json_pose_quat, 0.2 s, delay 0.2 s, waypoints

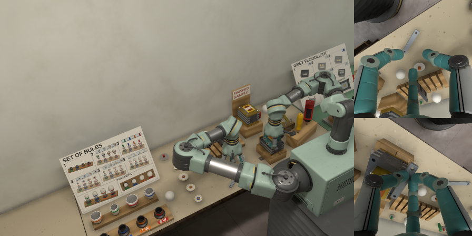R 393 -39 141, 0 0 -100, 0 100 0, 2, tips 0 -17 145, 5 3 145, -4 3 146. L 389 199 149, 0 0 -100, 0 100 0, 38, tips 0 27 147, 23 -14 147, -23 -13 147. Base. Camera -520 794 1344, 72 -28 -63, -44 -89 -12
{"right": {"position": [0.393, -0.039, 0.141], "rotation": [0.000, -0.002, -1.000, -0.001], "gripper": 0.002, "thumb": [0.000, -0.017, 0.145], "index": [0.005, 0.003, 0.145], "middle": [-0.004, 0.003, 0.146]}, "left": {"position": [0.389, 0.199, 0.149], "rotation": [0.001, -0.001, -1.000, 0.000], "gripper": 0.038, "thumb": [0.000, 0.027, 0.147], "index": [0.023, -0.014, 0.147], "middle": [-0.023, -0.013, 0.147]}, "base": [0.000, 0.000, 0.000]}

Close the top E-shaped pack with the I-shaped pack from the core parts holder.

{"right": {"position": [0.392, -0.041, 0.136], "gripper": 0.037, "thumb": [0.000, 0.010, 0.127], "index": [-0.028, -0.016, 0.111], "middle": [0.030, -0.018, 0.109]}, "left": {"position": [0.389, 0.200, 0.149], "rotation": [0.001, -0.001, -1.000, -0.002], "index": [0.023, -0.013, 0.147], "middle": [-0.023, -0.014, 0.147]}}
